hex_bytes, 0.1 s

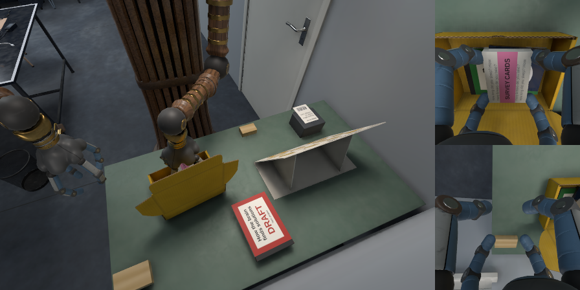R -444 628 324, 12 99 -10, 94 -15 -31, 76, tips 0 -48 179, 47 0 179, 0 47 178, -47 0 179. L -143 741 418, 0 100 0, 31 0 95, 102, tips 0 61 178, 61 -1 178, 2 -60 178, -61 1 178. Base. Camera 849, -2 81 58, 100 2 0

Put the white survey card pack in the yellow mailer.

7FC8018038008008009C98008008008008008008008008008008008007B37B18608008008008EA800800800800800800800800800800800800800800800
